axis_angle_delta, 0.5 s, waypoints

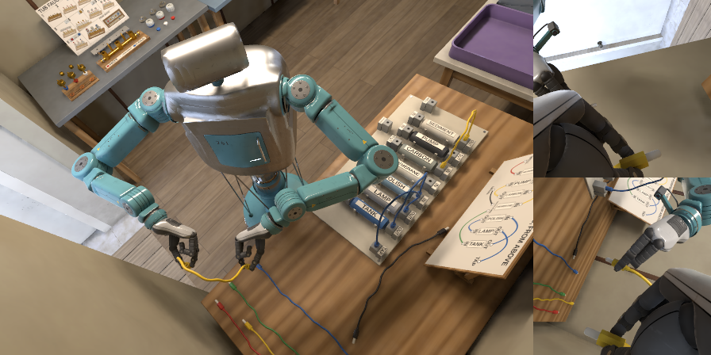R 545 -77 333, 85 14 -50, -17 99 0, 3, tips 15 34 123, 16 59 125, 6 45 62. L 535 84 286, 83 -14 -54, 14 99 -4, 3, tips 15 -34 124, 17 -59 125, 6 -45 63. Base. Camera 703 328 1147, -45 -21 -87, -8 98 -20

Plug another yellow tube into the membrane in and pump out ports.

right position: 0.0 0.0 0.0; gripper: 0.0; thumb: 0.2 1.4 -0.5; index: 0.2 -1.5 -0.6; middle: 0.0 0.0 0.0
left position: -2.8 -0.9 4.6; rotation: 0.46 -0.75 -0.49 4.7; gripper: 0.0; thumb: 0.3 -1.6 -0.5; index: 0.2 1.6 -0.6; middle: 0.0 0.0 0.0
base: 0.0 0.0 0.0
